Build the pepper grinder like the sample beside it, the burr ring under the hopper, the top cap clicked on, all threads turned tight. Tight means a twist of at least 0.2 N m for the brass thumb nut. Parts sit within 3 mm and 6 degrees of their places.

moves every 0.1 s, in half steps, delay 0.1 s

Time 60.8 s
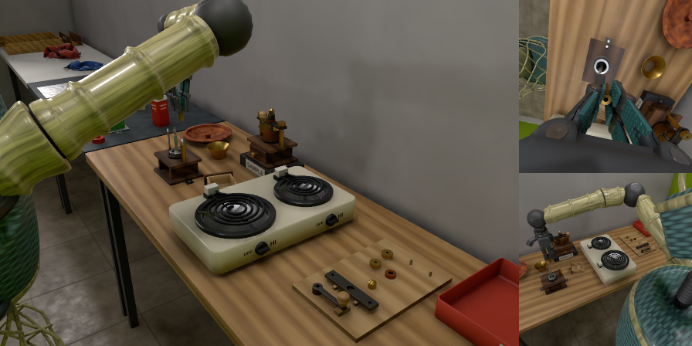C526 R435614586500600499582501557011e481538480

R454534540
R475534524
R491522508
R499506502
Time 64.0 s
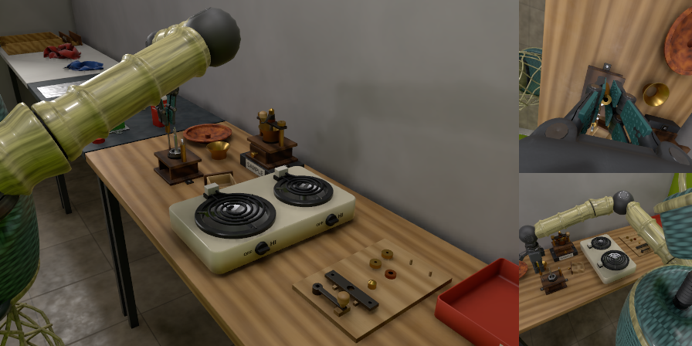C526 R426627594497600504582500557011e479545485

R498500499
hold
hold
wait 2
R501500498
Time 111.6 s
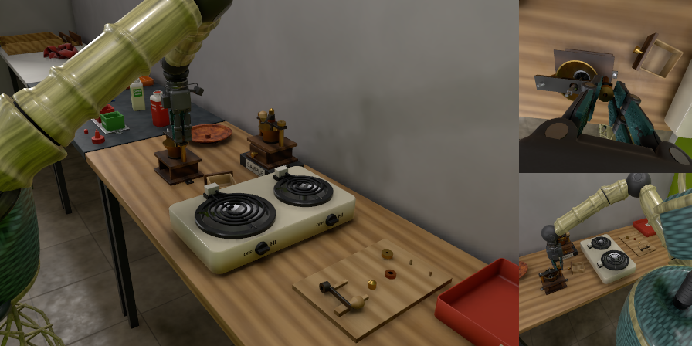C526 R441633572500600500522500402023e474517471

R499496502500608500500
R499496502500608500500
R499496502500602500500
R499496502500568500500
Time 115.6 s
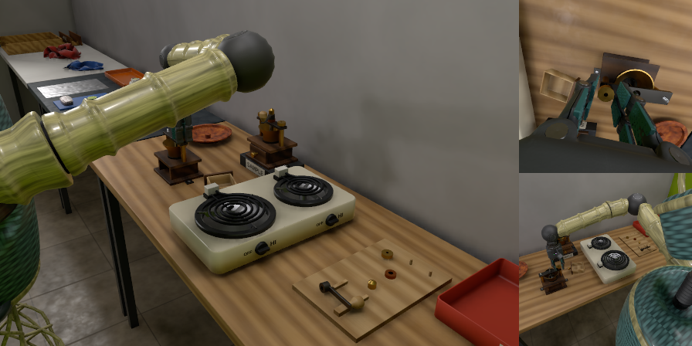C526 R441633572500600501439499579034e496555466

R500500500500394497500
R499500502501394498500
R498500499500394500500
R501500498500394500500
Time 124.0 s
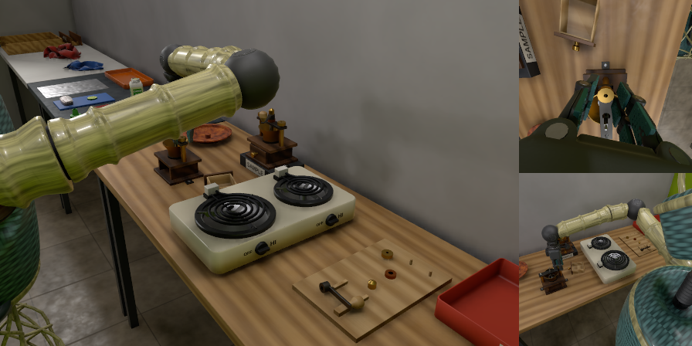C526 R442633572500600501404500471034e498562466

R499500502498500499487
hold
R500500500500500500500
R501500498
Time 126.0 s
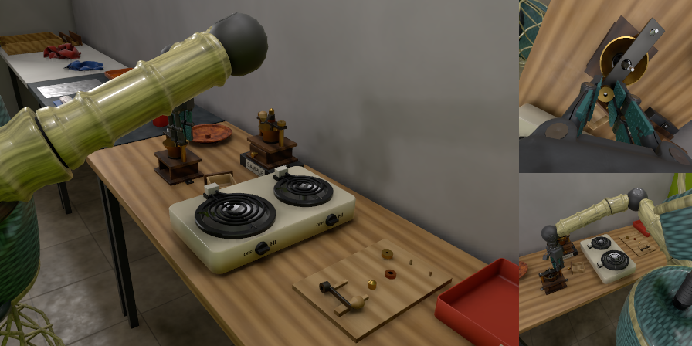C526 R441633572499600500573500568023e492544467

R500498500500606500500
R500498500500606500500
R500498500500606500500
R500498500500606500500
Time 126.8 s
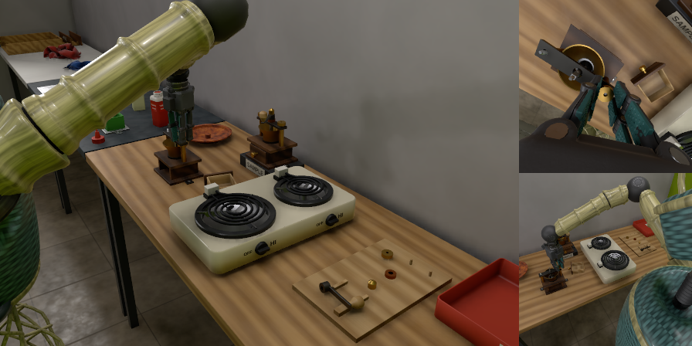C526 R441633572499600500565500424023e482527469

R500496500500610500500
R499496502500610500500
R499496502500610500500
R499496502500610500500
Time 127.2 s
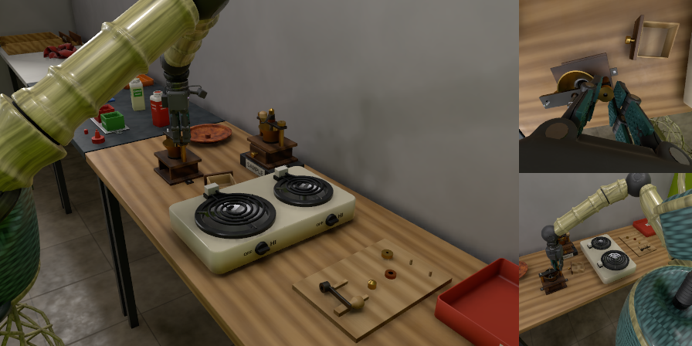C526 R441633572500600500489500401023e473517471

R499496502500612500500
R499496502500600500500
R499496502500560500500
hold
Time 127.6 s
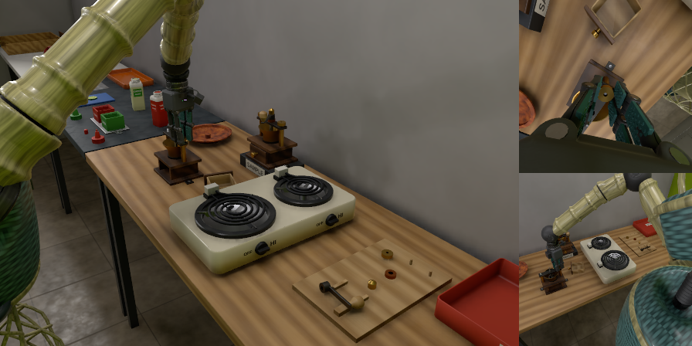C526 R442633572500600500428500430023e463509474

hold
R499496502500500500511
hold
hold
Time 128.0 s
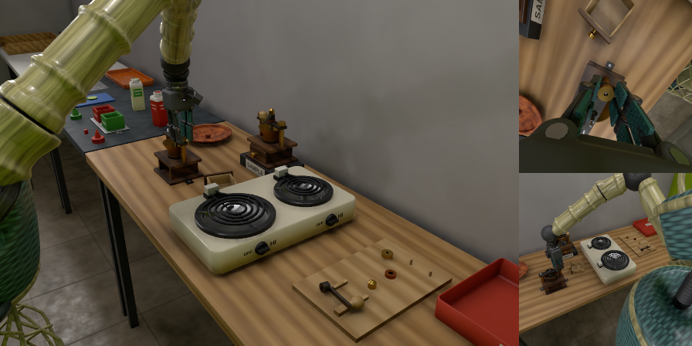C526 R441633572500600500428500431034e463509474

hold
hold
R500502500501470498500
R498502499501426498500
R501500498500398500500
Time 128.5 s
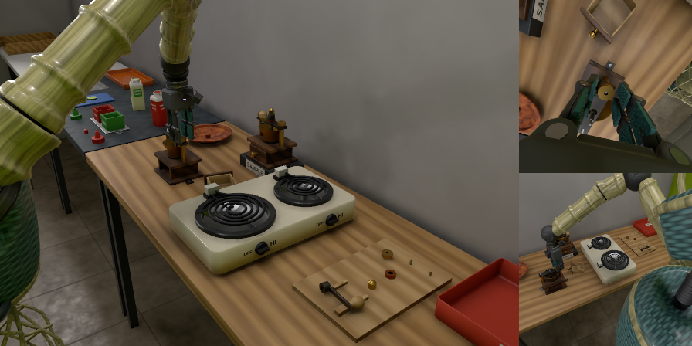C526 R441633572500600500440500420034e467512473

R503500500500390500500
R501500498500390497500
R498500499500390497500
R497500500500390500500
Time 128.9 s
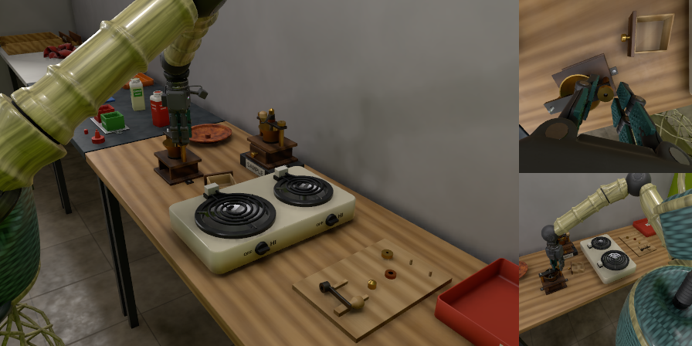C526 R441633572500600500517500401034e478522470

R500502500500390500500
R501502498501388498500
R500500500500388497500
R500500500498392499500
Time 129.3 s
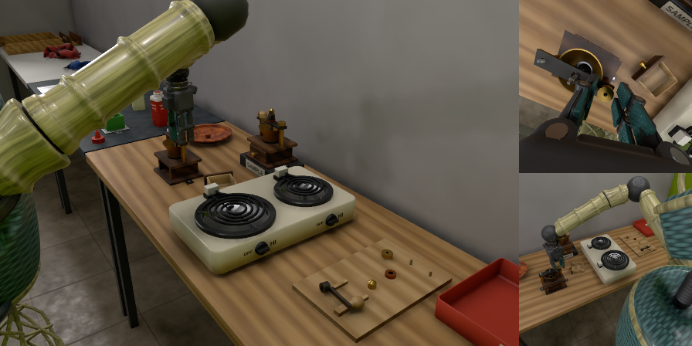C526 R442633572500600501584500447034e486532468

R500500500500394500500
R500500500500394500500
R498500499501394498500
R497502500501394498500
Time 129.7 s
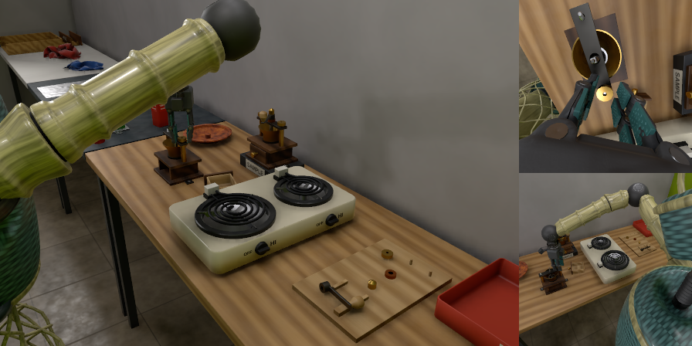C526 R442633572500600500597500523034e491541467

R500500500500394497500
R501502498498396499500
R500500500500396500500
R497500500500394500500
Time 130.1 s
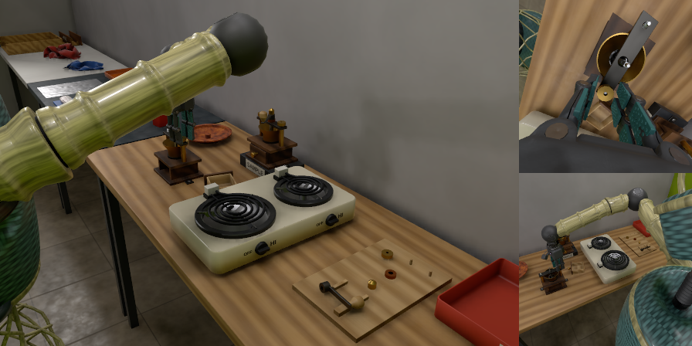C526 R442633572500600500552500585034e494548467

R499500502500394497500
R500500500500394497500
R500500500500394500500
R498500499500394500500
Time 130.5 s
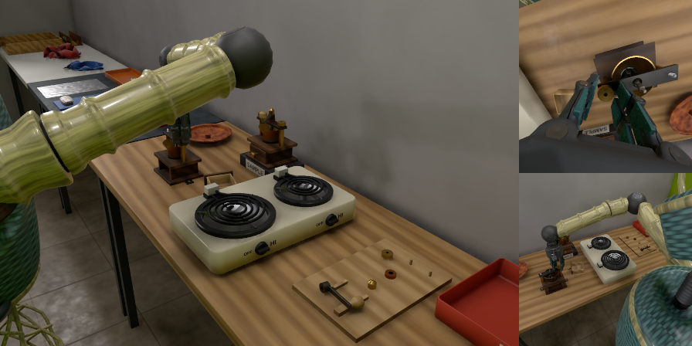C526 R442633572500600500466500594034e496554466

R498500499500396500500
R500500500500396497500
R500500500501394498500
R500502500500394500500
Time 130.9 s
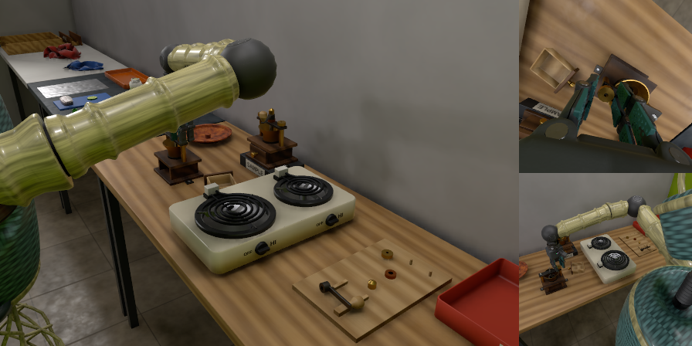C526 R441633572500600500414500551034e497558466

R500500500500394500500
R499500502501396498500
R500500500501426498500
R498500499498468499500
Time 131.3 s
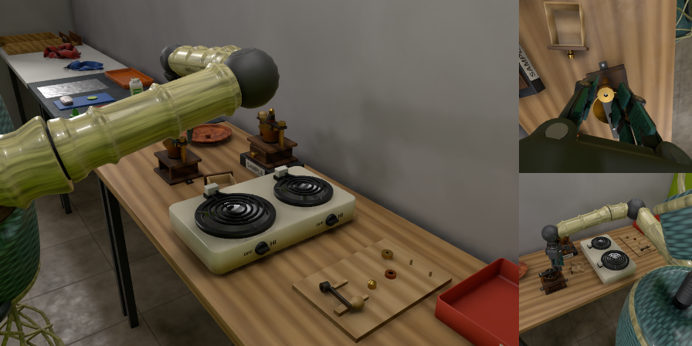C526 R441633572500600501402500478034e498562466

hold
R499500502500500500500
R500498500
hold
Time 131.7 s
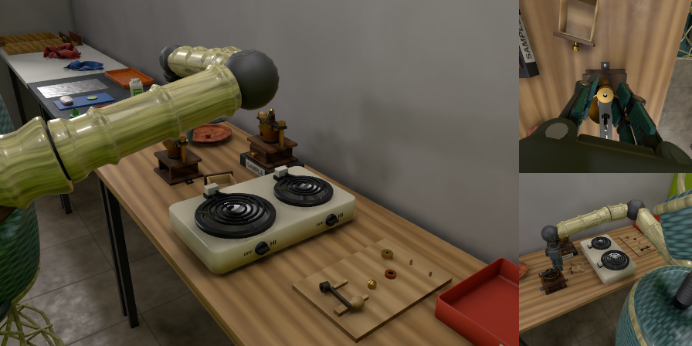C526 R441633572500600500404500471034e498562466

hold
R499500502500500500487
hold
hold
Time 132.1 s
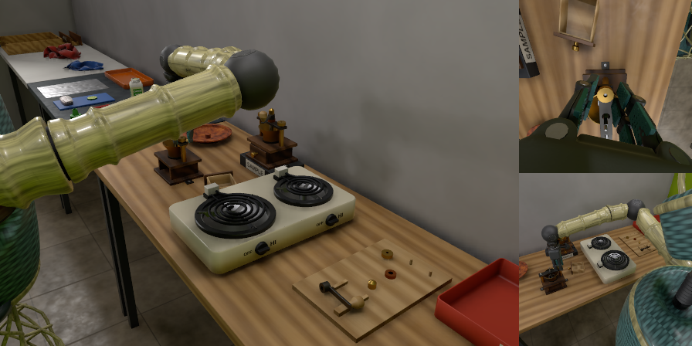C526 R441633572500600500404500471026e498562466

hold
R500500500500514500500
R500500500500552500500e500498500
R500500500500588500500
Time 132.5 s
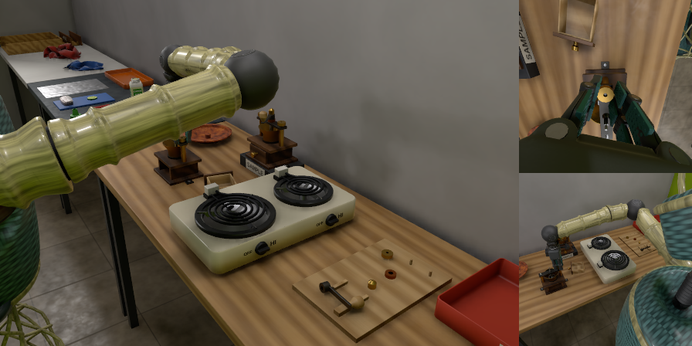C526 R441633572500600500402500480024e498562466

R500500500500604500500
R500500500500606500500
R500500500499606502500
R501500498499606502500
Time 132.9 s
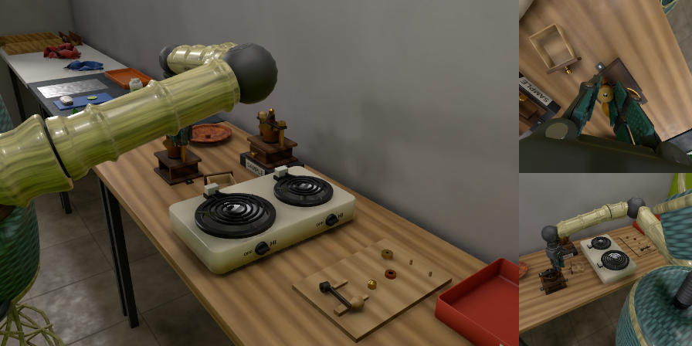C526 R441633572500600500421500561024e497557467

R501500498500606500500
R501500498500604500500
R501500498500582500500
R501500498500554500500e498494499
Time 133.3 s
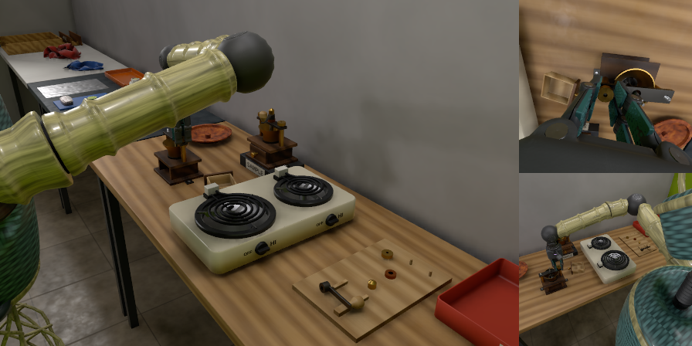C526 R441633572500600500476500597024e495552467

R501500498500538500500
R501500498500534500500
R501500498500534500500
R501500498500534500500
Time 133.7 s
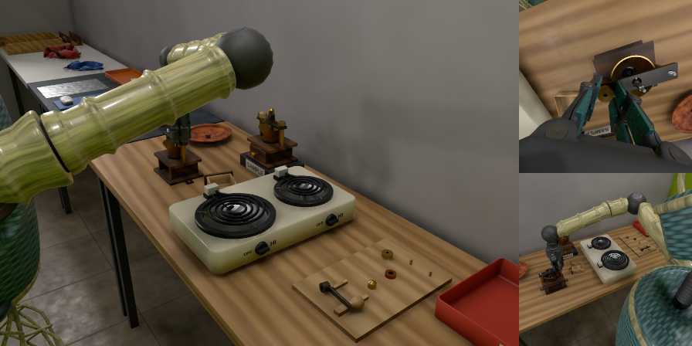C526 R441633572500600500508500600024e495551467

R501500498500548500500
R501500498500576500500
R501500498500596500500
R501498498500604500500
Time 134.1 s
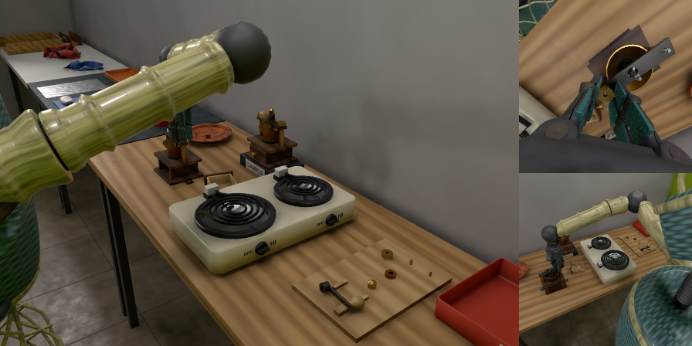C526 R441633572500600501549500587024e493547467

R501498498499606502500
R501498498499606502500
R501498498497606500500
R501498498497606500500
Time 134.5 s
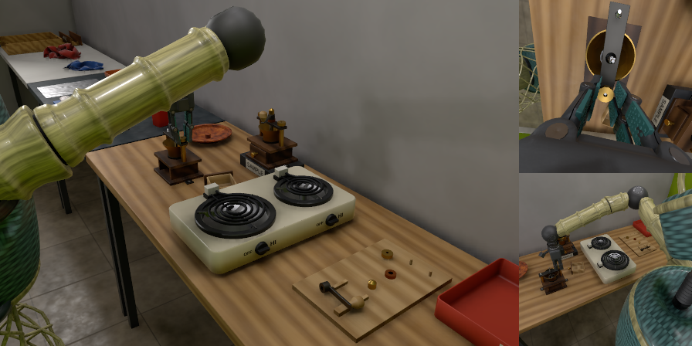C526 R441633572499600501596500527024e490540467

R500498500500606500500
R498498499500604500500
R500498500500606500500
R500498500499608502500
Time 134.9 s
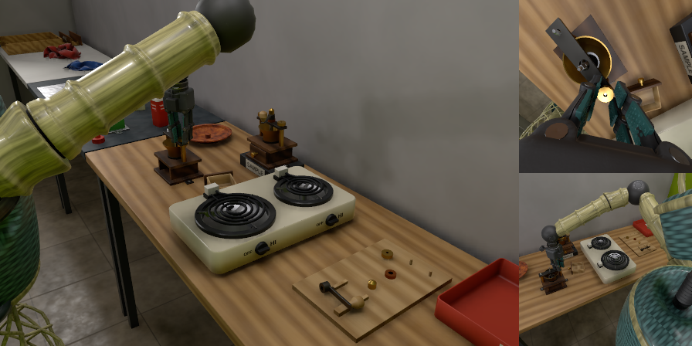C526 R441633572500600501587500451024e485531469

R500498500499610502500
R498496499500610500500
R497496500500610500500
R497496500500610500500
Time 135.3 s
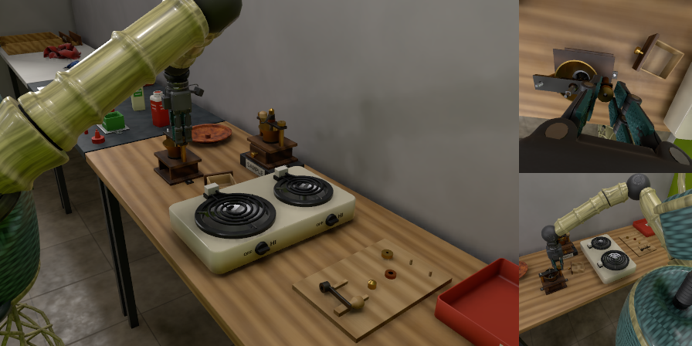C526 R442634572500600500523500403024e477522470

R499496502500610500500
R499496502500612500500
R499496502502606501500
R499496502500568500500
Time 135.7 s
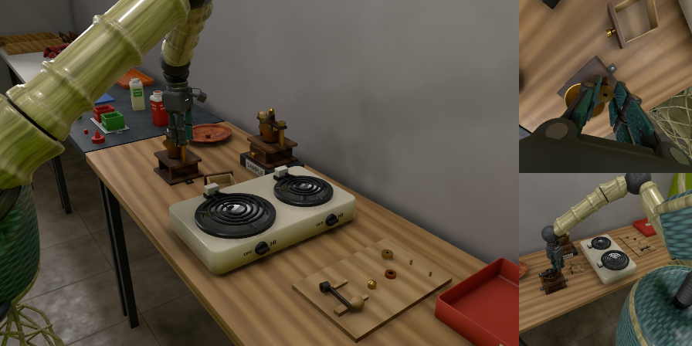C526 R442634571500600500444500417024e467512473

R499496502500526500500
hold
hold
R499496502500500500510
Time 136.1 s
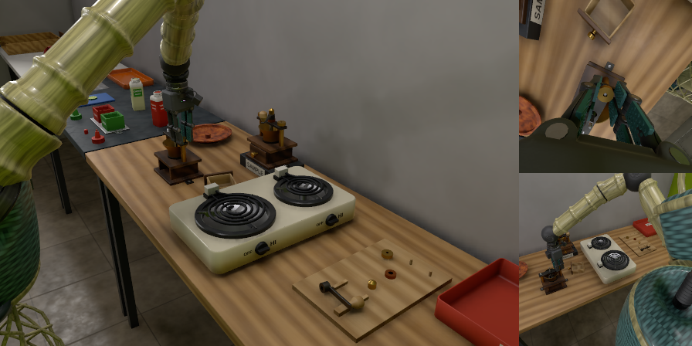C526 R442634571500600500428500431024e465510474

hold
hold
hold
R500500500500478500500
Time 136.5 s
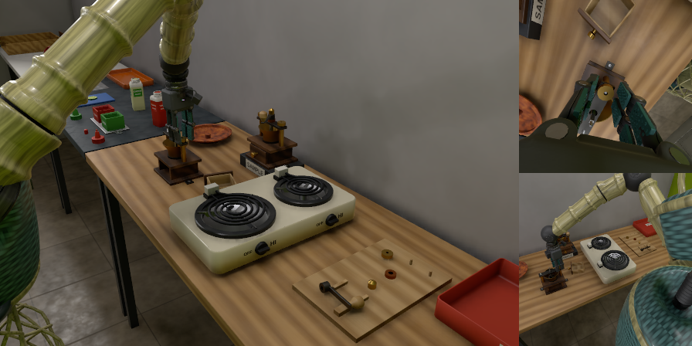C526 R441633572500600500428500431035e465510474

R500500500500438500500
R500500500500408500500
R501502498500396500500
R500502500501394498500
